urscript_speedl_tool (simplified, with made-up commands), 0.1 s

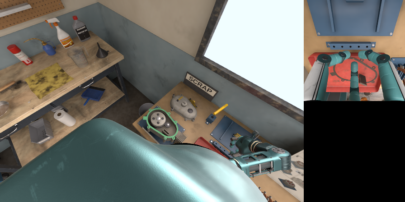R 477 761 128, 0 100 1, 25 1 -97, 23, tips 0 -20 153, 17 10 152, -17 10 152. Base. Camera 864, 0 86 52, 100 0 0

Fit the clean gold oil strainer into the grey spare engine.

speedl(in_tool([0.000, 0.000, 0.000, 0.00, 0.00, 0.00]), a=5)
rq_move(215)
set_thumb([0.000, 0.000, 0.000])
set_index([0.000, 0.000, 0.000])
set_middle([0.000, 0.000, 0.000])
set_base([0.013, 0.000, 0.00])
